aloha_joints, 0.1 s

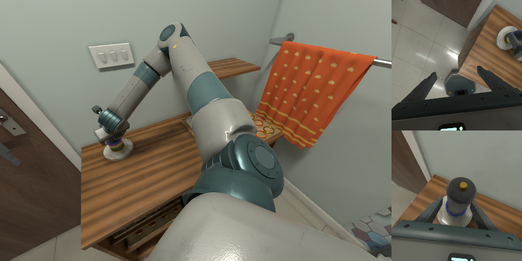R joints -62 133 34 116 43 -53 -71, 683 -386 96, 61 -20 -77, -31 -95 0, 88. L joints 100 10 -77 84 -81 106 -104, 602 -27 306, 0 0 -100, 0 -100 0, 128. Torso joints 630. Base. Head -66 41. Camera 90 -79 603, 30 -69 -66, -92 -40 0
[1.751, 0.169, -1.337, 1.461, -1.419, 1.850, -1.808, 1.00, -1.078, 2.323, 0.591, 2.021, 0.744, -0.926, -1.243, 0.68, 0.630, 0.000, 0.000, 0.000, -1.160, 0.718]

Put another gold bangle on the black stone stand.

[1.751, 0.170, -1.337, 1.463, -1.419, 1.850, -1.807, 1.00, -1.020, 2.318, 0.579, 2.050, 0.787, -0.935, -1.266, 0.68, 0.630, 0.000, 0.000, 0.000, -1.160, 0.718]
